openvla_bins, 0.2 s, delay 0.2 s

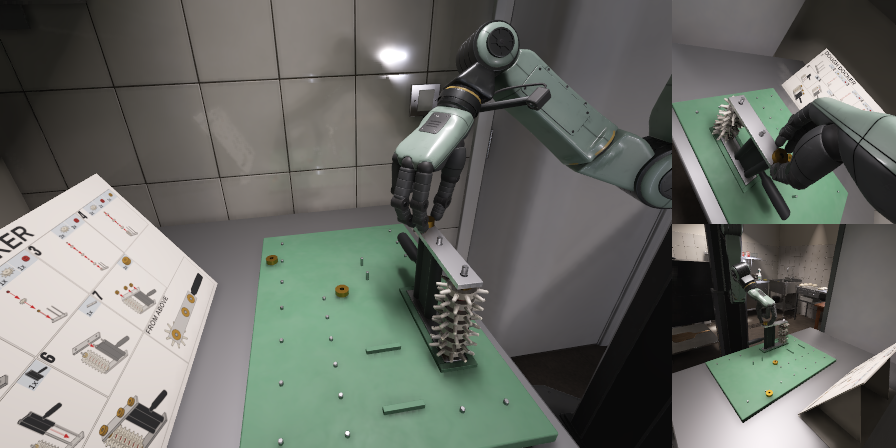R 149 -14 513, 3 88 47, -81 30 -51, 28, tips 19 33 149, 31 80 150, 8 80 150, -13 48 80. Base. Camera 422, -4 -89 -46

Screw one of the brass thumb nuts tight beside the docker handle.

128 128 128 125 107 117 62 128 128 128 128 128 128 128 128 128 128 128 128 128 128 128
